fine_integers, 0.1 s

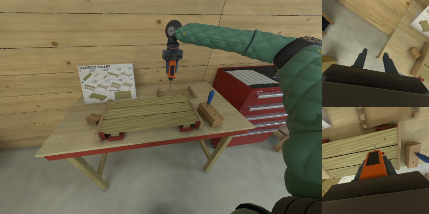R 793 -180 298, -1 0 -100, 3 -100 0, 42. L 499 661 303, 51 18 -84, 34 -94 0, 46. Base. Head -9 39. Camera 143 -10 552, 76 -12 -63, -16 -99 0
79295,-17984,29804,-31408,-468,234,4182,49889,66060,30299,-28814,-4976,-8513,4582,0,0,0,-1558,6813

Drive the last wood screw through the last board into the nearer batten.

79693,-21899,29373,-31437,-469,233,3180,49927,66074,30274,-28816,-4979,-8503,4582,4,-4,0,-1556,6813
